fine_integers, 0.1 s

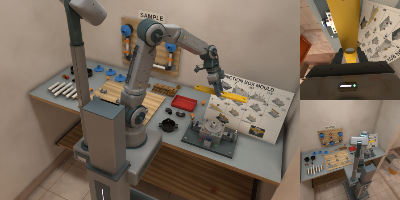R 415 -333 1128, 2 -43 -90, 100 3 1, 44. Base. Camera -770 -467 1868, 74 33 -58, 43 -90 4
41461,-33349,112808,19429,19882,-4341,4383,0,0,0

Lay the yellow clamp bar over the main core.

37600,-34197,109701,19531,19869,-4508,3444,8,0,-1
